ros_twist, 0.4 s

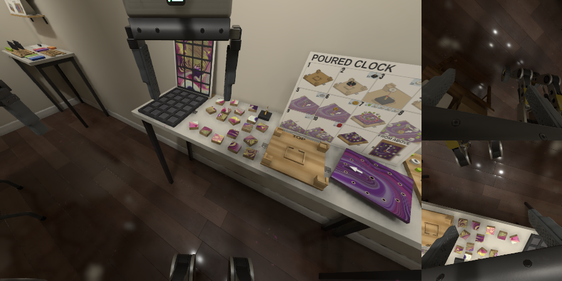R 338 47 321, 0 0 -100, 0 100 0, 110. L 328 436 236, 0 0 -100, 0 -100 0, 110. Base. Head 3 46. Camera 120 4 431, 70 3 -72, 5 -100 0

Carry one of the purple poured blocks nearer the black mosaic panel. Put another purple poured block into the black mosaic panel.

right_twist: {linear: {x: 0.000, y: -0.001, z: 0.000}, angular: {x: 0.00, y: 0.00, z: 0.00}}
right_gripper: {position: 0.110}
left_twist: {linear: {x: 0.004, y: -0.002, z: -0.001}, angular: {x: 0.00, y: 0.00, z: 0.00}}
left_gripper: {position: 0.110}
cmd_vel: {linear: {x: 0.066, y: 0.000}, angular: {z: 0.006}}
head: {pan: 0.00, tilt: 0.00}
